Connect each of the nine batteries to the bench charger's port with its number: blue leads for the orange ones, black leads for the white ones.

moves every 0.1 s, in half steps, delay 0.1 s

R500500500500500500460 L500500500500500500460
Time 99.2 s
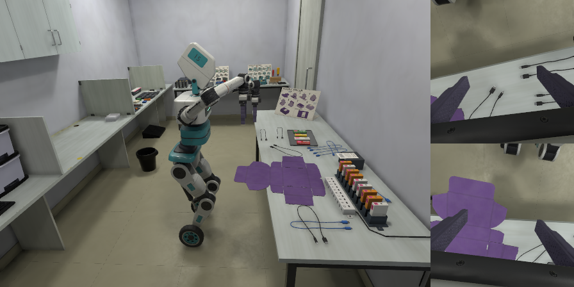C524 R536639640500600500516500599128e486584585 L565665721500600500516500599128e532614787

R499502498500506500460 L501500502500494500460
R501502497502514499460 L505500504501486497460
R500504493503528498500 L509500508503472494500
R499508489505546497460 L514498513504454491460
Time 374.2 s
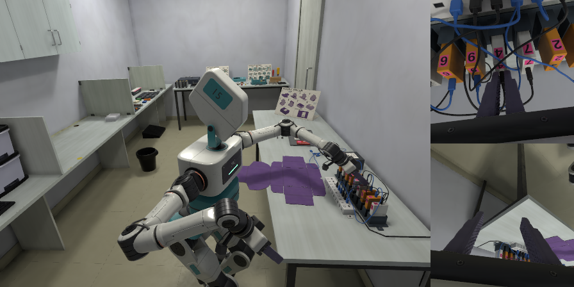C524 R535668399551582527454500589070e432642390 L677688520571570494508500600009e592635588

L500514504e499492498
L501504502
L500498500
L500496500
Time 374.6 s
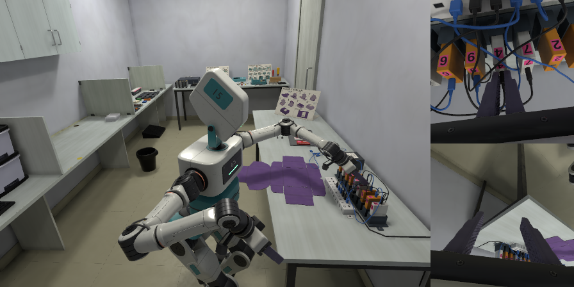C524 R535668399551582527454500589070e432643390 L677688520570571494508500600009e591633588

hold
hold
L500496500500500500510
L500496500500500500507
hold
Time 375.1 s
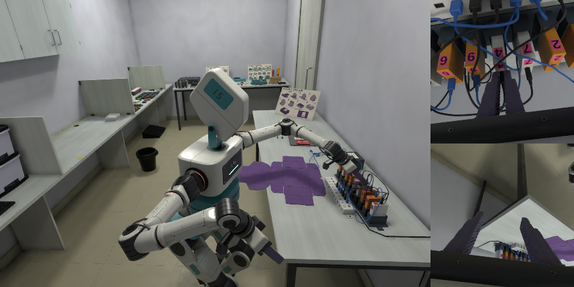C524 R535668399551582527454500589070e432642390 L677688520569572495508500600009e591633588

hold
hold
hold
L498502501
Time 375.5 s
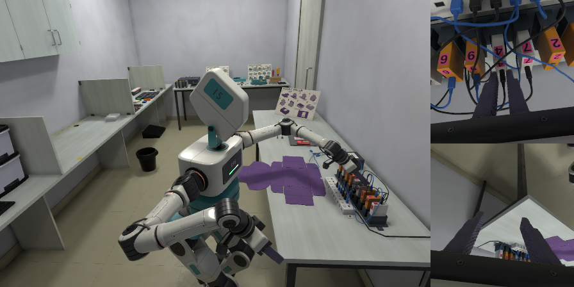C524 R535668399551582527454500589070e432642390 L677687520569572495508500600016e591633588

L494496501
L488486502500500500504
L478472501
L470462501500498500500
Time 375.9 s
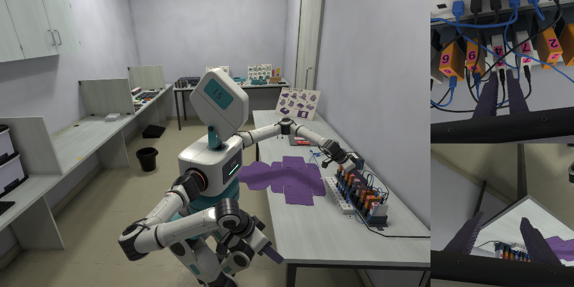C524 R535668399551582527454500589070e432642390 L675685520569572495508500600016e591632589

L465452504497496502500
L461444504491492505500
L460440507482484513500
L461436508471474521500
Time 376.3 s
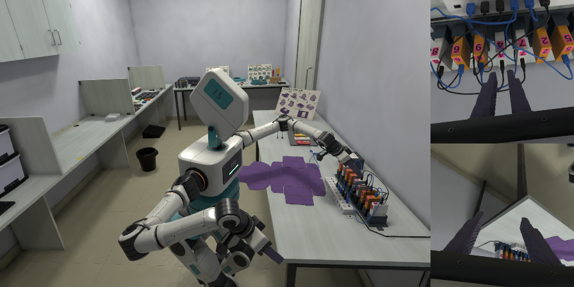C524 R535668399551582527454500589070e432642390 L665672521567574494501508600020e589627593

L464434509459464528500
L466434508452456532500
L467436510449450536500
L468434512449446536500
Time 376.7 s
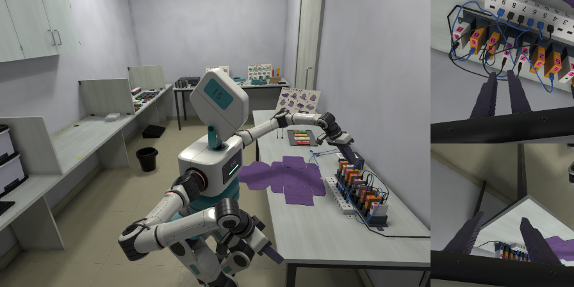C524 R535668399551582527454500589070e432642390 L658659523553583486470534589020e587624595

L469432513454444536500
L467432514456444537540
L469432513457442538540e488474500
L470434517459440537540
